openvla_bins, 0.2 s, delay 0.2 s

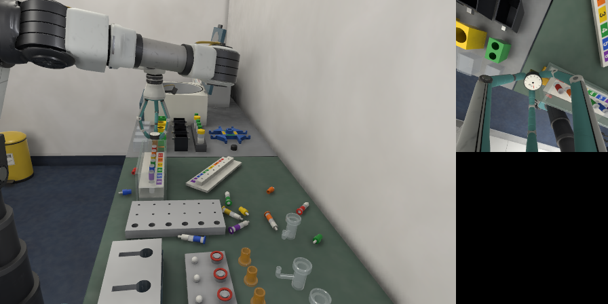R -286 -67 1162, -9 92 39, 11 40 -91, 36, tips 0 -22 198, 23 12 199, -22 13 199. Base. Camera 541, 8 -91 -40

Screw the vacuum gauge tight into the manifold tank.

128 129 127 120 209 163 31 128 129 128 127 127 128 130 126 127 128 128 128
